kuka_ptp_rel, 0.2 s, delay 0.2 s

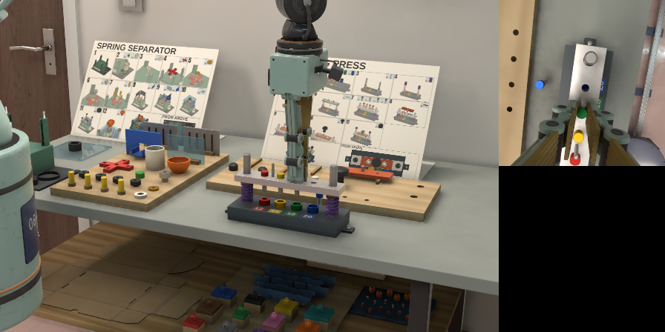R joints -2 36 122 0 21 34, 670 24 119, 1 0 -100, -52 -85 0, 14. Torso joints 152. Base. Camera 387 -1381 579, 12 94 -30, 99 -13 0

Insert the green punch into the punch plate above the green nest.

PTP_REL {A1 0.04, A2 0.05, A3 -0.14, A4 0.19, A5 0.29, A6 -0.22}
GRIP(25.6)
